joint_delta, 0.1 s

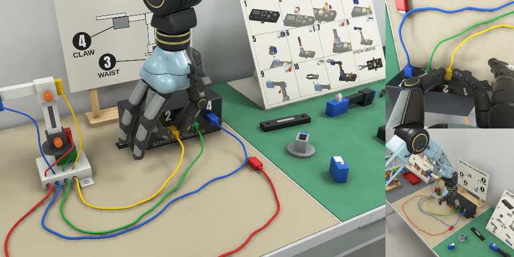R joints 25 51 11 97 -18 29 -78, 747 -207 61, 8 -3 -100, 25 97 -1, 12, tips 0 -20 175, 30 94 176, 0 15 177, -30 94 176. Torso joints 582. Camera 241 288 465, 59 -64 -50, -74 -67 -2

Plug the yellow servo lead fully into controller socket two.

R505504506493493503483489t500521491i500500500m500470484r500500500
